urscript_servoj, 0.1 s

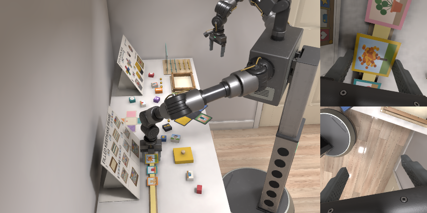R joints 120 38 -116 126 -71 15 113, 440 -260 312, 0 0 -100, 88 -48 0, 95. L joints 82 53 -125 78 -49 3 -121, 485 507 24, 0 0 -100, -85 -52 0, 70. Torso joints 827. Base. Camera -187 1570 1321, 40 -69 -60, -87 -48 -2
servoj([2.1027, 0.6672, -2.0330, 2.1913, -1.2346, 0.2679, 1.9708]) # right
rq_move(34) # right
servoj([1.4355, 0.9310, -2.1860, 1.3632, -0.8475, 0.0608, -2.1121]) # left
rq_move(93) # left
set_torso([0.827])
set_base([0.000, 0.000, 0.0000])

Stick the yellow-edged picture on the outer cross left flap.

servoj([1.4323, 0.9294, -2.1858, 1.3599, -0.8449, 0.0611, -2.1127]) # left
rq_move(100) # left
set_base([0.000, 0.000, 0.0001])
